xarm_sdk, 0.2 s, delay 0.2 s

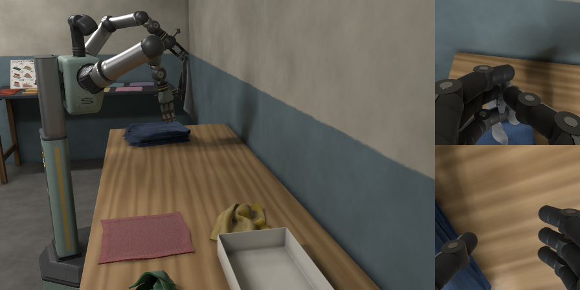R 454 -220 199, 24 -5 -97, -50 -86 -9, 60, tips 0 -39 145, 23 38 146, 0 38 146, -23 38 147. L 645 55 487, 71 -16 -68, -23 -97 -1, 2, tips 0 5 142, 23 -3 144, 0 -14 147, -23 -4 144. Base. Camera -278 -2178 674, 44 85 -29, 89 -46 0
right.set_servo_cartesian([454.0, -220.4, 199.4, -174.9, -13.5, -31.4])
right.set_gripper_position(403)
right.move_thumb(0.0, -39.3, 145.0)
right.move_index(23.0, 38.1, 146.5)
right.move_middle(0.0, 38.3, 146.4)
right.move_ring(-23.0, 38.2, 146.5)
left.set_servo_cartesian([645.4, 54.5, 487.5, -179.5, -46.9, -13.4])
left.set_gripper_position(11)
left.move_thumb(0.0, 5.1, 141.8)
left.move_index(23.0, -3.0, 143.5)
left.move_middle(0.0, -14.3, 147.4)
left.move_ring(-23.0, -4.1, 144.1)
base.move(0.0, 0.0, 0.0)

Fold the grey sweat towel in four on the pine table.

right.set_servo_cartesian([454.1, -220.6, 199.3, -174.9, -13.5, -31.4])
right.set_gripper_position(405)
right.move_thumb(0.0, -39.9, 145.0)
right.move_index(23.0, 38.1, 146.4)
right.move_middle(0.0, 38.4, 146.3)
right.move_ring(-23.0, 38.3, 146.4)
left.set_servo_cartesian([601.5, 54.6, 489.8, -179.6, -45.4, -13.4])
left.set_gripper_position(0)
left.move_thumb(0.0, -2.4, 137.9)
left.move_index(23.0, -2.9, 143.5)
left.move_middle(0.0, -3.6, 143.8)
left.move_ring(-23.0, -3.5, 143.9)
base.move(0.0, -0.2, 0.0)
